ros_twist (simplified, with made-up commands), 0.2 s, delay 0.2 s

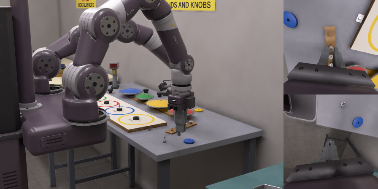R 415 -162 98, 0 0 -100, 93 37 0, 3. L 569 57 43, 0 0 -100, -6 100 0, 18. Base. Camera -316 -1143 512, 49 84 -24, 86 -51 -1

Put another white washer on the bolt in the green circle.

right_twist: {linear: {x: 0.000, y: 0.000, z: 0.000}, angular: {x: 0.00, y: 0.00, z: 0.00}}
right_gripper: {position: 0.000}
left_twist: {linear: {x: 0.002, y: 0.001, z: 0.064}, angular: {x: 0.00, y: 0.00, z: 0.00}}
left_gripper: {position: 0.013}
cmd_vel: {linear: {x: 0.000, y: 0.000}, angular: {z: 0.00}}
